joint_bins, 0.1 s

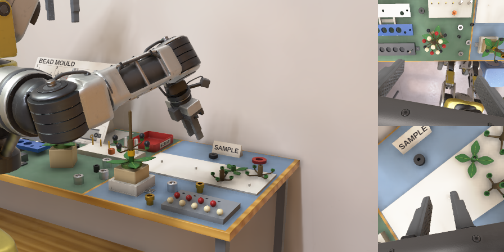R joints 104 3 -120 62 -88 60 73, 622 -28 112, 44 -5 -90, -19 -98 -4, 30. L joints 153 40 -124 76 132 -113 30, 400 280 442, 0 0 -100, 0 -100 0, 110. Torso joints 350. Base. Camera -400 -930 527, 71 65 -28, 67 -74 0

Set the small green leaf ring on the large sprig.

126 134 120 128 121 114 123 69 128 129 128 129 128 129 128 255 129 128 128 128
